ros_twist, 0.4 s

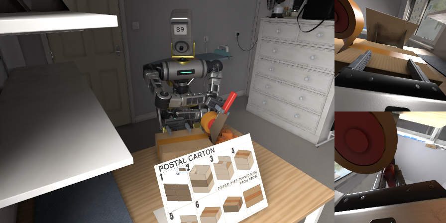R 499 96 998, 100 3 0, -3 89 -46, 22. L 431 -123 876, 100 4 1, 4 -100 0, 100. Base. Camera 1409 -388 1495, -88 18 -44, 21 98 -2

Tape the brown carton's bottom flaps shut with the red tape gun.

right_twist: {linear: {x: -0.001, y: 0.003, z: 0.002}, angular: {x: 0.00, y: 0.00, z: 0.00}}
right_gripper: {position: 0.000}
left_twist: {linear: {x: 0.000, y: 0.000, z: 0.000}, angular: {x: 0.00, y: 0.00, z: 0.00}}
left_gripper: {position: 0.100}
cmd_vel: {linear: {x: 0.000, y: 0.000}, angular: {z: 0.000}}
